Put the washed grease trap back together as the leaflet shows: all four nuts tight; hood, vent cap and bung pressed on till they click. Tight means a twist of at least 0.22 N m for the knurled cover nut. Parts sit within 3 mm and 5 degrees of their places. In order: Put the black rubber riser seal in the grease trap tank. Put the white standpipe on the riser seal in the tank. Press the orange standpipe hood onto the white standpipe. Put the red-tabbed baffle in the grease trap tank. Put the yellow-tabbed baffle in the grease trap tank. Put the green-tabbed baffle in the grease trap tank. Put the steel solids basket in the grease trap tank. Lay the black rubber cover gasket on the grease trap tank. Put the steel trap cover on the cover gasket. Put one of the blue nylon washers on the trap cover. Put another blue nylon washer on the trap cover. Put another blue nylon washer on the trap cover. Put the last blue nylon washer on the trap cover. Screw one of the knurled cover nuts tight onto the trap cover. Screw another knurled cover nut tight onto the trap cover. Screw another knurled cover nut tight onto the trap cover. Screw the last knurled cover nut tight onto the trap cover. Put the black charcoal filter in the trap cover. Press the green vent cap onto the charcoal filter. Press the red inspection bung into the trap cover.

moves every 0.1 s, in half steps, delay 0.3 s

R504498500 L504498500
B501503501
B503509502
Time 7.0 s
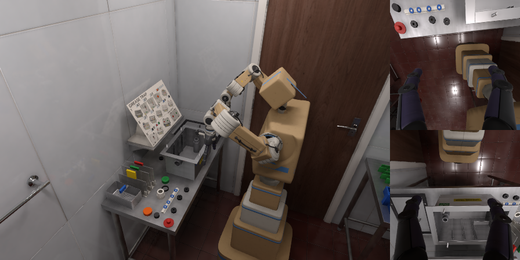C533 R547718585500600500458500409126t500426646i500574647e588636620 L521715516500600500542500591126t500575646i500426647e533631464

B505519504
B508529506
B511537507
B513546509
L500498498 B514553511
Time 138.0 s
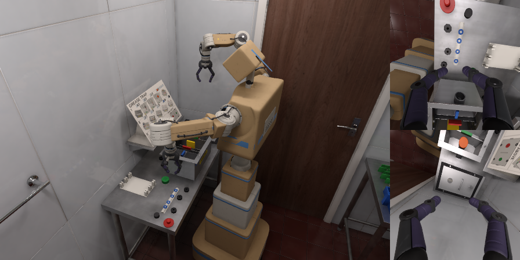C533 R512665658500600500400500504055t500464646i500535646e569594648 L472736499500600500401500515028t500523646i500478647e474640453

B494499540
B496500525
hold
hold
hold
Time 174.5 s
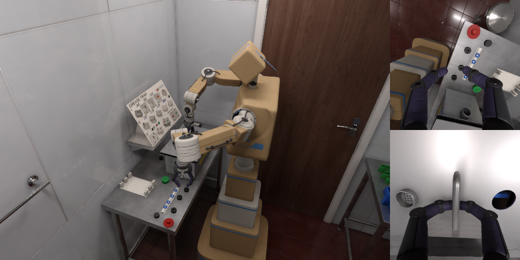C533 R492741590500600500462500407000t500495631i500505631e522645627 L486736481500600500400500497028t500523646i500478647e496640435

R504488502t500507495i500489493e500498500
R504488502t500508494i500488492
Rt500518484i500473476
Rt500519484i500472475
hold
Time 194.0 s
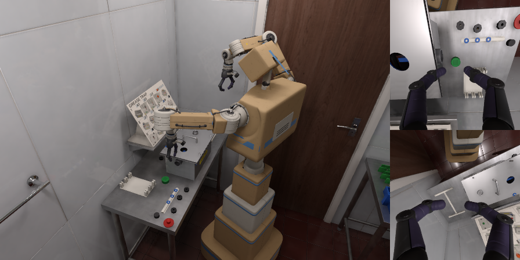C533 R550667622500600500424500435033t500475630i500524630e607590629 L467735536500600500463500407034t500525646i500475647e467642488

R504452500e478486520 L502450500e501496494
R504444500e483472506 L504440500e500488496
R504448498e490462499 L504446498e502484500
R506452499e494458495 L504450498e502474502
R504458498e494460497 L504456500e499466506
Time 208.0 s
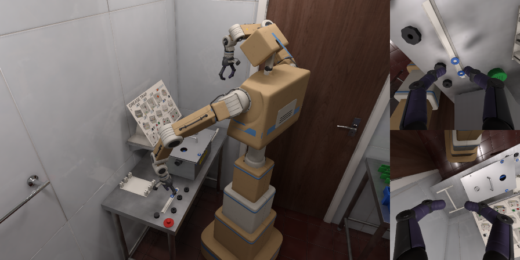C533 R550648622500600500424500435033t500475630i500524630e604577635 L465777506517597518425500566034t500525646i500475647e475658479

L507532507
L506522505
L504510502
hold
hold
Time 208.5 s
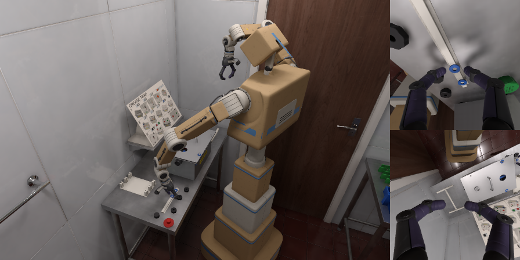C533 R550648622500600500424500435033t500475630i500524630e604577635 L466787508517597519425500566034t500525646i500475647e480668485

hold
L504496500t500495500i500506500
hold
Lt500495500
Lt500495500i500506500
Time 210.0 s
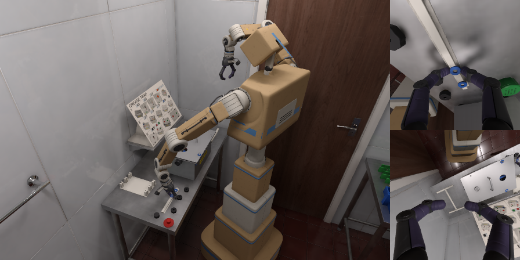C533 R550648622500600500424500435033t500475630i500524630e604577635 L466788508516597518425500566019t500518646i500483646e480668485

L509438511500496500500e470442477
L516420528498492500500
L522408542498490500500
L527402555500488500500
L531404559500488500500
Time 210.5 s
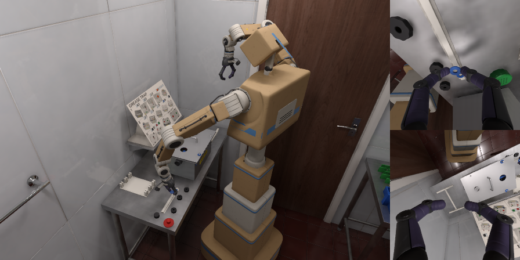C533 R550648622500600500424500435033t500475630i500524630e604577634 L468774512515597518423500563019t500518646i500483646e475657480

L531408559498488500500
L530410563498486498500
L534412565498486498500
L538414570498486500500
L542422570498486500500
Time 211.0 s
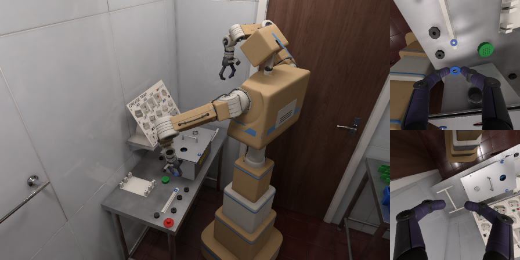C533 R550648622500600500424500435033t500475630i500524630e604577634 L474753526512597519416499555019t500518646i500483646e471643475

L547428575500484498500e487476555
L553436577500484498500e488478569
L561448580498482500500e488484581
L566460584498480500500e495494598
L572474587500480500500e504500609
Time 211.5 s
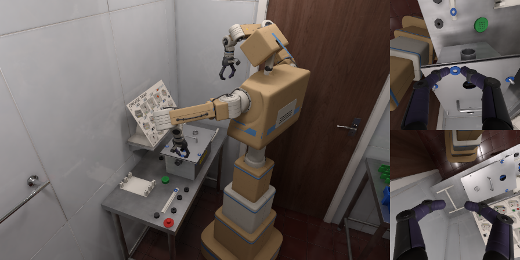C533 R550648622500600500424500435033t500475630i500524630e604577635 L485733545510597521410500543019t500518646i500483646e468636485

L574484585500480500500
L575490583500480500500
L572494585500478500500
L572494589502476500500
L570492591502474500500
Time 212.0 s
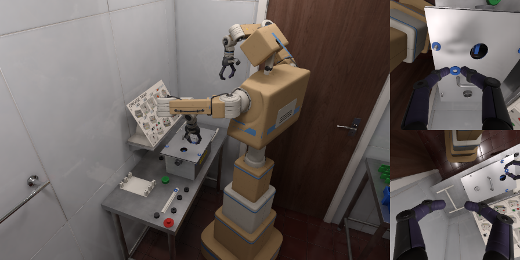C533 R550648623500600500424500435033t500475630i500524630e604577634 L502727567505598521403500526019t500518646i500483646e470636512

L566494590502474500500
L564494592502474500500e568502595
L560502588502474500500e572502585
L556512586504472500500
L544524568504476500500
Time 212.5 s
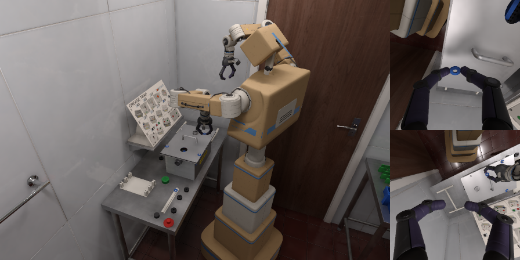C533 R551648623500600500424500435033t500475630i500524630e604577634 L521726594500597522400500501019t500518646i500483646e485639540

L526530541504484500500
L511526515
L502514500502498500500
hold
hold
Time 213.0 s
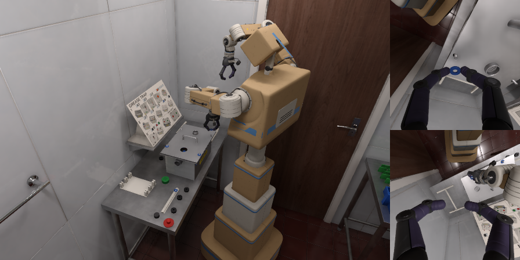C533 R551648623500600500424500435033t500475630i500524630e604577634 L529733606497597523401500486019t500518646i500483646e499644552

hold
hold
hold
L498498496
hold
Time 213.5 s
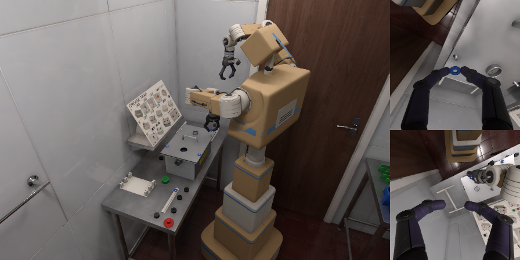C533 R551648623500600500424500435033t500475630i500524630e604577634 L528733606497597524401500486019t500518646i500483646e499644552

hold
hold
L499506490
L499514484
L499518486
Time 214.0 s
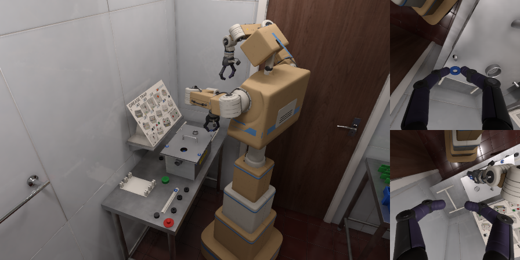C533 R551648623500600500424500435033t500475630i500524630e604577634 L528733606497597524401500486019t500518646i500483646e499644552

L501520492
L500516496
L502510498
L500506496
L502506496
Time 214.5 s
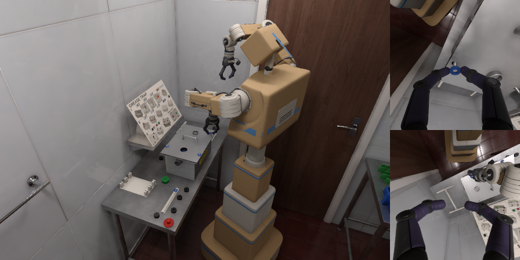C533 R551648623500600500424500435033t500475630i500524630e604577634 L528738604497597524401500486019t500518646i500483646e499647551

hold
hold
hold
L500498500
hold
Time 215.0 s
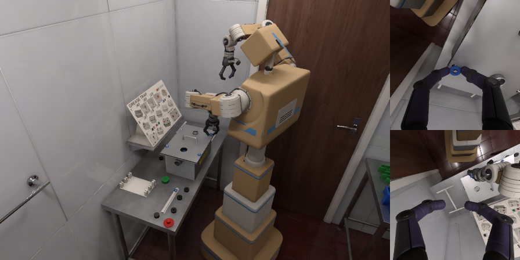C533 R551648623500600500424500435033t500475630i500524630e604577634 L528740604497597524401500486019t500518646i500483646e499648551

hold
L500496498
hold
hold
Li500503499
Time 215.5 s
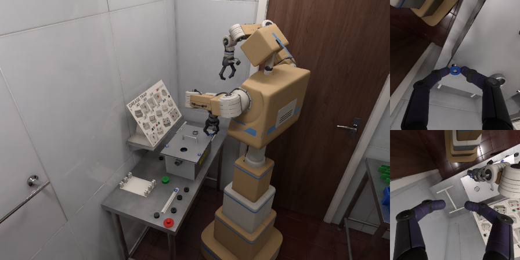C533 R551648623500600500424500435033t500475630i500524630e604577634 L528740604497597524401500486019t500518646i500483646e499648551

Lt500499500i500501500
Lt500501500i500499500
Lt500504500i500497500
Lt500506500i500495500
Lt500507500i500493500
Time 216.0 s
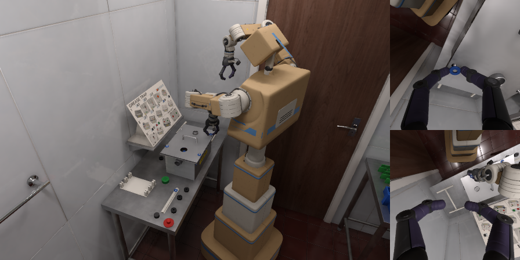C533 R551648623500600500424500435033t500475630i500524630e604577634 L528740604497597524401500486021t500519646i500482647e499648551

Lt500504500
Li500497500
hold
hold
L502494498
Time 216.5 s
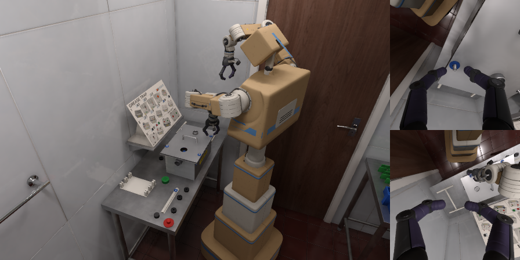C533 R551648623500600500424500435033t500475630i500524630e604577634 L528740604497597524401500486034t500526646i500475647e499648551

L503484494
L501474492
L501472490
L503476492
L501484494
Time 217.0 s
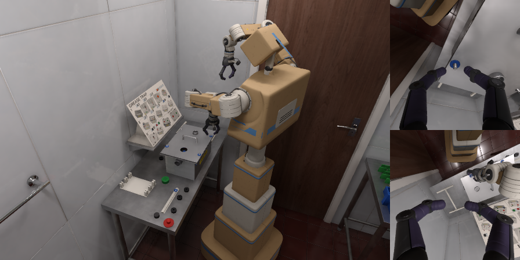C533 R551648623500600500424500435033t500475630i500524630e604577634 L528737604497597524401500486034t500526646i500475647e498647550

hold
hold
hold
L497480490500492498500
L492462479498482496500
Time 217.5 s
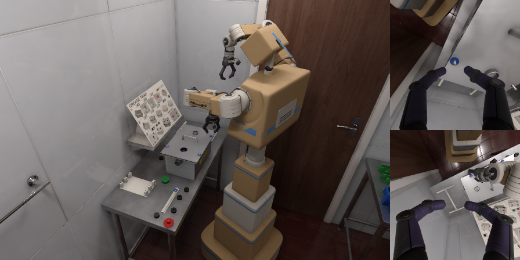C533 R551648623500600500424500435033t500475630i500524630e604577634 L528734603497597524401500486034t500526646i500475647e497645550

L483460470499474494500
L475468462497466492500
L468482451497464492500e463480470
L463492440497464492500e459478464
L460496430497464492500e454490452
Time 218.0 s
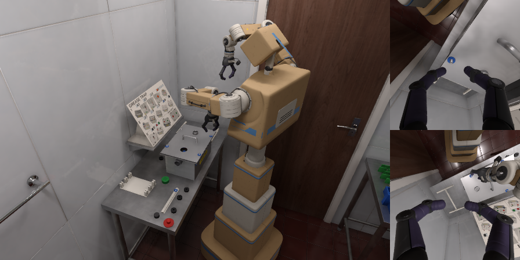C533 R551648623500600500424500435033t500475630i500524630e604577634 L524727598497597523405504468034t500526646i500475647e492642546

L459500422497462492500e451504439
L457504418497462492500e454506433
L458506416495464491500
L458506416495464491500
L456506414497462492500
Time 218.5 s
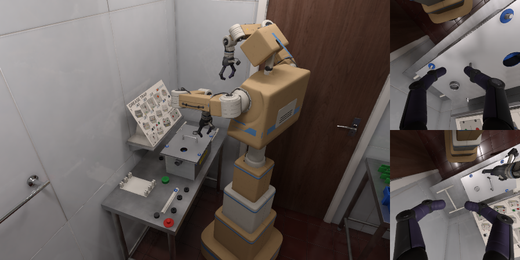C533 R551648623500600500424500435033t500475630i500524630e604577635 L513727578497598519423510436034t500526646i500475647e480640533

L456506414497464494500
L454508409497462494500
L454508409495462493500
L456508414495464493500
L458510414497464494500
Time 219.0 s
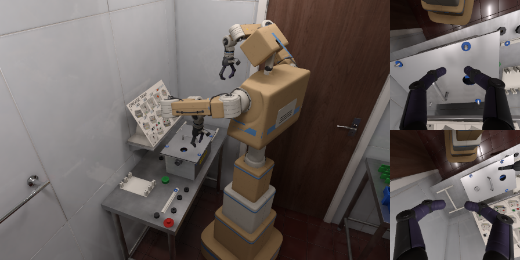C533 R550648623500600500424500435033t500475630i500524630e604577635 L502730557498599516447513416034t500526646i500475647e470642509

L460510416496464496500
L461512422496464496500
L459514424496462496500
L462516430496462496500
L464516436496462496500
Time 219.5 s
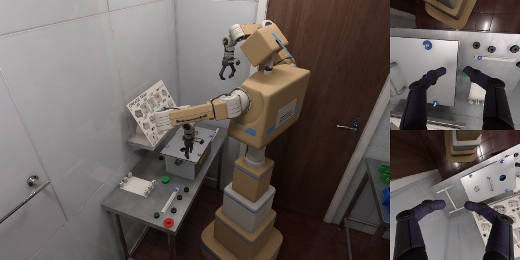C533 R550648622500600500424500435033t500475630i500524630e604577635 L489733533499599512481512402034t500526646i500475647e469642483

L467520443496462496500
L471522449496462498500
L472524457496462498500
L475526464496464498500
L478530474496464498500
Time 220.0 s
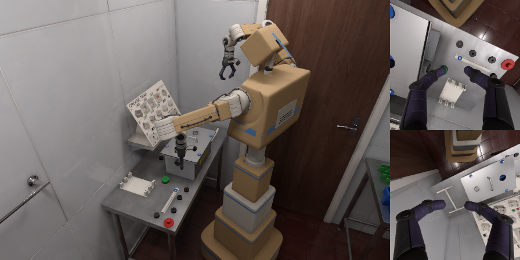C533 R550648622500600500424500435033t500475630i500524630e604577635 L480739519499600509513509401034t500526646i500475647e474641467

L482536482496462498500
L486540495498462498500
L491542505498464498500
L495544514496464498500
L496548522496462500500e491532549
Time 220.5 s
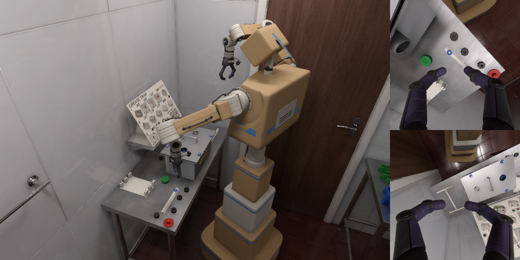C533 R550648622500600500424500435033t500475630i500524630e604577635 L474748512500600505546505411034t500526646i500475647e475644466

L496552524496462500500
L496556524496462500500
L498560520498464500500
L500562518498466500500
L501552512498474502500
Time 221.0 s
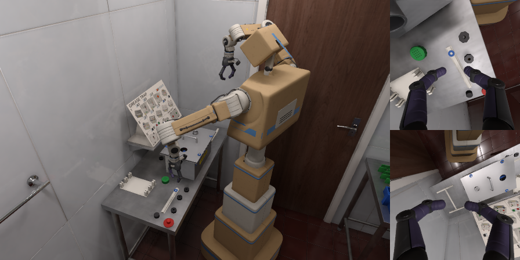C533 R550648623500600500424500435033t500475630i500524630e604577634 L472762517501600502573501432034t500526646i500475647e473653477

L501540508498484502500
L502520504500492502500
L502504500
hold
hold
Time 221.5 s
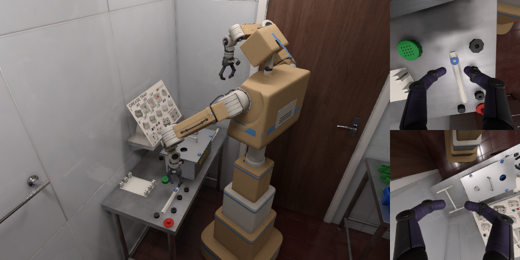C533 R550648622500600500424500435033t500475630i500524630e604577634 L471775520501600500585499448034t500526646i500475647e476662485

hold
hold
L504496502
hold
L504496502
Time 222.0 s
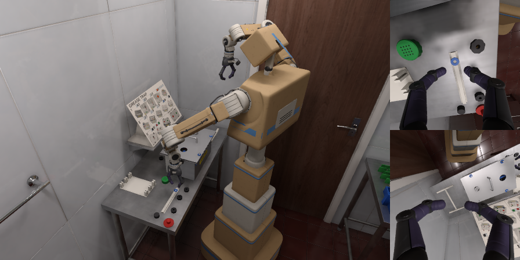C533 R550648622500600500424500435033t500475630i500524630e604577634 L471775520500600500585500448034t500526646i500475647e476662485

hold
hold
hold
L502516498
L500536496
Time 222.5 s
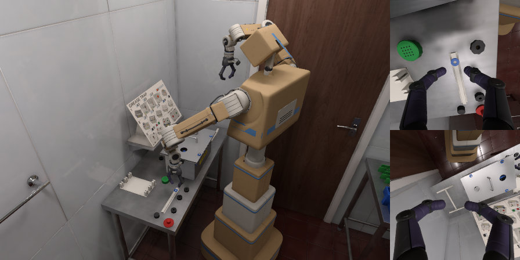C533 R550648622500600500424500435033t500475630i500524630e604577634 L471775520500600500585500448034t500526646i500475647e476662485

L502544496
L502542498
L502532500
L504524500
L502510500
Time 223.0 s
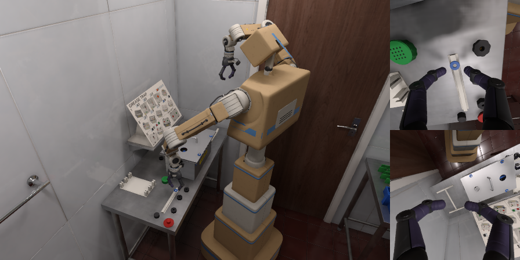C533 R550648622500600500424500435033t500475630i500524630e604577634 L471784520500600500585500448034t500526646i500475647e479668489

hold
hold
Lt500495500i500505500
hold
Li500506500
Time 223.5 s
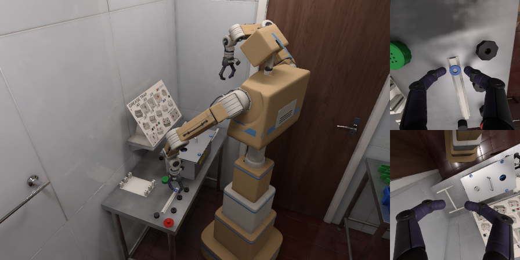C533 R550648622500600500424500435033t500475630i500524630e604577634 L471788520500600500585500448034t500526646i500475647e481671491

Lt500495500i500506500
Lt500495500i500506500
Li500506500
Lt500499500i500503499
L504498500t500498499i500506498
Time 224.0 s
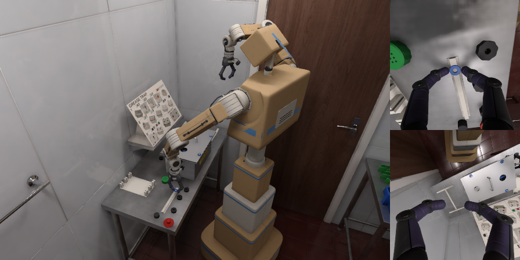C533 R550648622500600500424500435033t500475630i500524630e604577634 L471788520500600500585500448020t500519646i500482647e481671491

hold
Lt500495499i500507498
Lt500495499
L502494500
L502488500
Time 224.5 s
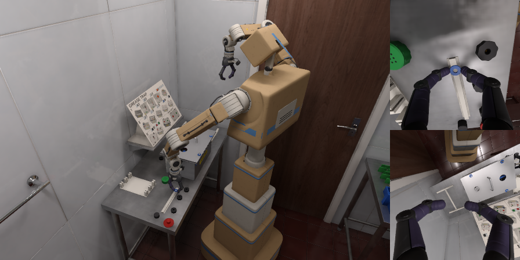C533 R550648622500600500424500435033t500475630i500524630e604577634 L471788520500600500585500448019t500519646i500483647e481671491

L502470498e486478495
L501452494
L496428482500502500500
L489412465
L484402452
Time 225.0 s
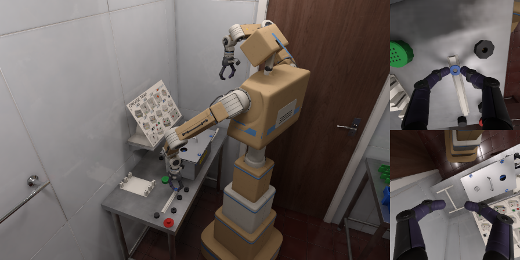C533 R550648622500600500424500435033t500475630i500524630e604577635 L471782520500600500585500448018t500518646i500483647e478666488

L484404456500502498500
L491402491498508498500
L501408536498512500500
L509416571498514500500e480472538
L514428590498514500500e478480564
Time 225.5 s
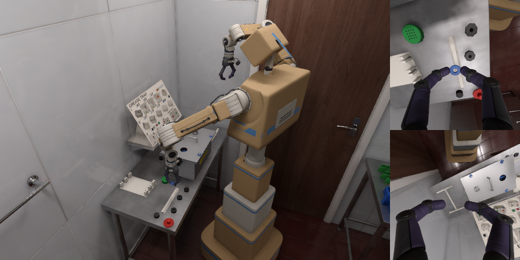C533 R550648622500600500424500435033t500475630i500524630e604577635 L467757513500600500583500444018t500518646i500483647e474651473

L517438598498514498500e481486579
L519444598500514498500e486490585
L521448600500514500500e490486589
L523450599500514500500
L523448601498514500500e501474602
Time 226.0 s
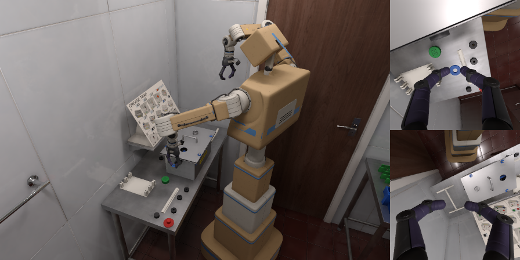C533 R550648623500600500424500435033t500475630i500524630e604577635 L470741534500600500576500435018t500518646i500483647e470645487

L523448601498516500500e506458607
L523446601500518500500e512452604
L525446595500518500500e521452598
L528444587500520500500e528442591
L529444579500524500500e532442583
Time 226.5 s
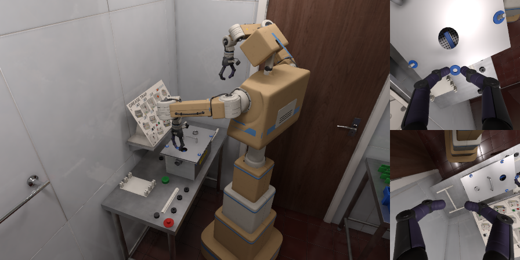C533 R550648623500600500424500435033t500475630i500524630e604577634 L475729560501600500566499425018t500518646i500483647e470637512

L523452556502522502500e527460559
Re496500502 L517466536502516500500
L510482517
L506496503500502500500
hold
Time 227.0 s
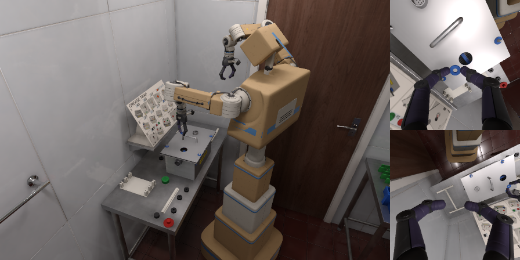C533 R551647623500600500424500435033t500475630i500524630e604576635 L481716578500600500552500414018t500518646i500483647e476625529

hold
hold
hold
L502498496
hold
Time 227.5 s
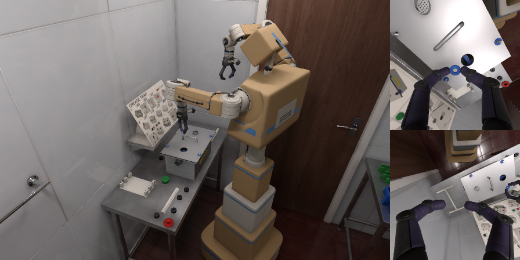C533 R550648623500600500424500435033t500475630i500524630e604577635 L481716579500600500551500414018t500518646i500483647e476626530

hold
L502498498
hold
hold
B501502496
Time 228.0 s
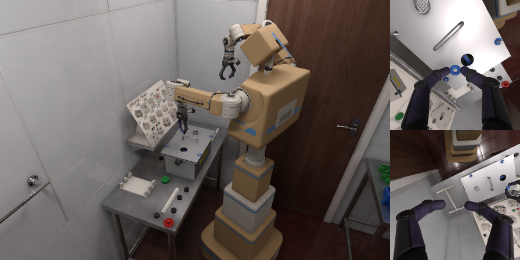C533 R550648623500600500424500435033t500475630i500524630e604577635 L481716578500600500551500414018t500518646i500483647e476626529

B504507484
B508514468
B511521453
B515527441
B518531431
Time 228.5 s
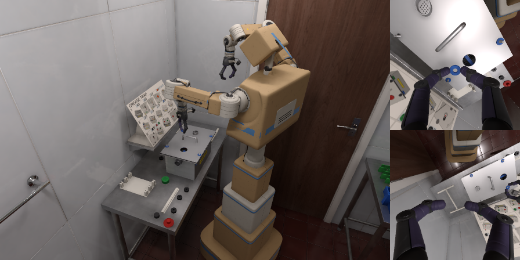C533 R552648624500600500420500439033t500475630i500524630e605577633 L480716584500600500545500411018t500518646i500483647e473626534

B518532429
B518531431
B516528437
B513523449
B509517463
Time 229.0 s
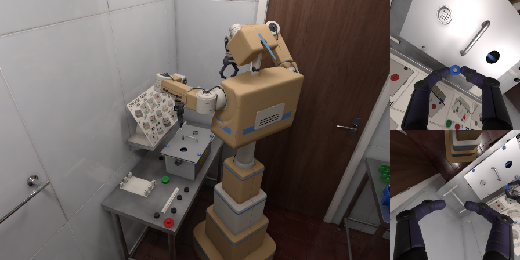C533 R554648627500600500409500458033t500475630i500524630e609577624 L475717604500600500525500403018t500518646i500483647e457626558

B505510479
hold
hold
hold
hold
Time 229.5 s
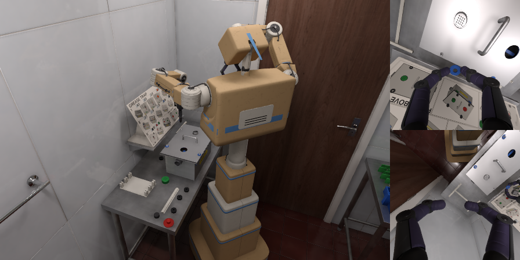C533 R556648628500600500405500469033t500475630i500524630e611577619 L475717615500600500513500401018t500518646i500483647e452626571

hold
L509502513500508500500
L521510528500518500500e542500528
L541534536500528500500
L553554537502534500500
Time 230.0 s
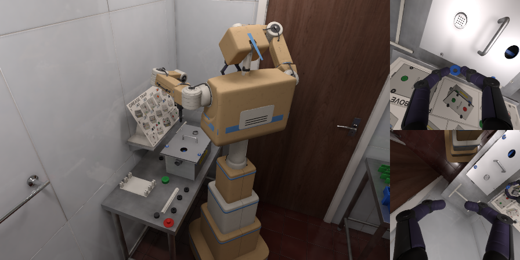C533 R556648628500600500405500469033t500475630i500524630e610577619 L476717616500600500511500401018t500518646i500483647e453626572

L548560525502538500500
L527550515502538502500
L481526510502534500500
L443510511502534500500
L437508508500526500500
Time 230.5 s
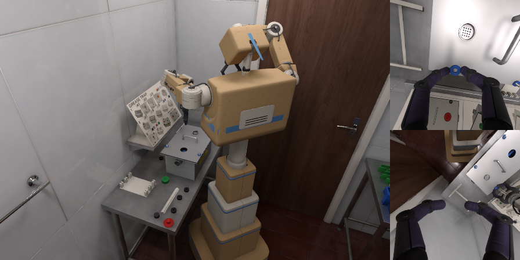C533 R557648629500600500405500469033t500475630i500524630e610577619 L485729624500600499482499402018t500518646i500483647e467633580

L459514504500516500500
L484512501
hold
hold
hold
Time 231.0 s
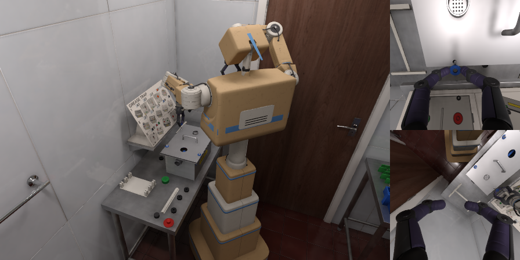C533 R556648628500600500405500469033t500475630i500524630e610577619 L474733626501600499463500407018t500518646i500483647e467635580

L500496496
hold
hold
L500496496
hold
